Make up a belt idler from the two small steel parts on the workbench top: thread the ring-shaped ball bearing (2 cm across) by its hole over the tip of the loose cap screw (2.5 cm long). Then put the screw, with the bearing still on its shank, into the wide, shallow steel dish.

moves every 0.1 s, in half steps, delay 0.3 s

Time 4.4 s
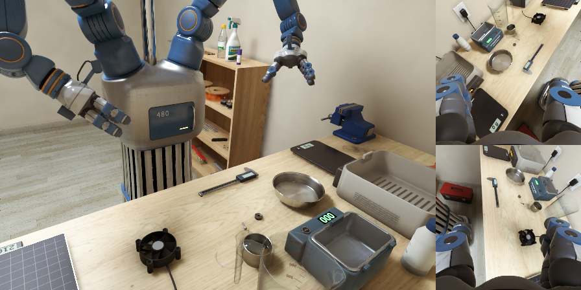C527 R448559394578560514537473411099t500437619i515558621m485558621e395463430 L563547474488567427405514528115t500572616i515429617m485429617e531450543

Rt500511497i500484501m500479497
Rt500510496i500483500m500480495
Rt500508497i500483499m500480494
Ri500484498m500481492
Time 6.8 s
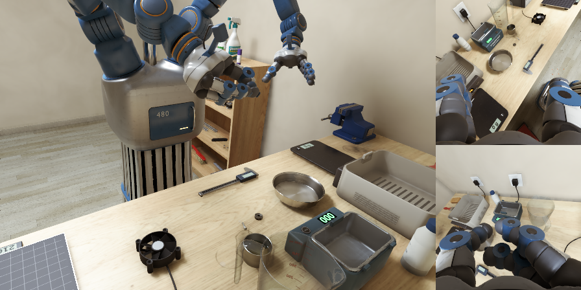C527 R517533374576555465440537429000t500465616i515492608m485481589e412471422 L563547474488567427405514528115t500572616i515429617m485429617e531450543

R486516517550544508500e515526489
R483516525548536511500e514522490
R483512532544530510500e511520491
R485508533538524511500e510518492
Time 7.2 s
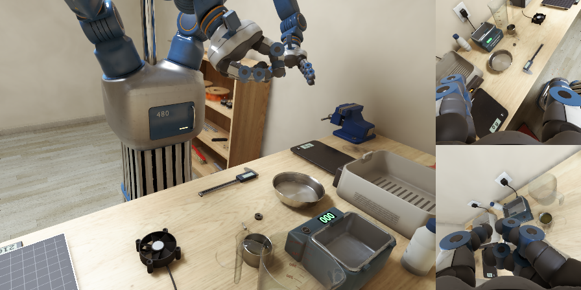C527 R523527377563567460423562483000t500465616i515492608m485481588e416477419 L563547474488567427405514528115t500572616i515429617m485429617e531450543

R486506531532518510500e509516494
R489504527524514507500e507510497
R492504519517510507500e507508497
R497500512509504504500
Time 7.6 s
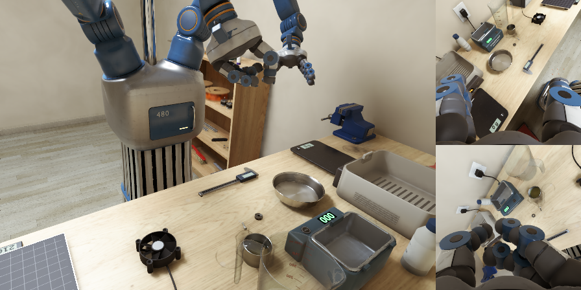C527 R520530383549583472419555522000t500465616i515492608m485481588e419481417 L563547474488567427405514528115t500572616i515429617m485429617e531450543

hold
R497500501
hold
hold
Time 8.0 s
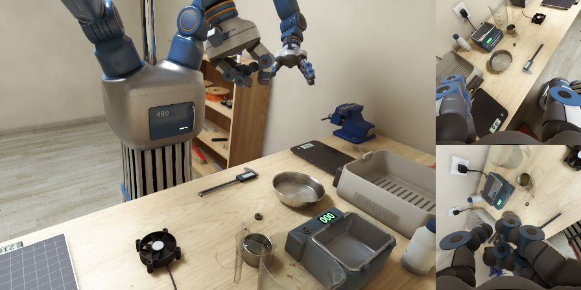C527 R518531387543588481419547535000t500465616i515492608m485481588e420483417 L563547474488567427405514528115t500572616i515429617m485429617e531450543

R500498500
hold
hold
R499504502
R499508502e500510500 Le493506503
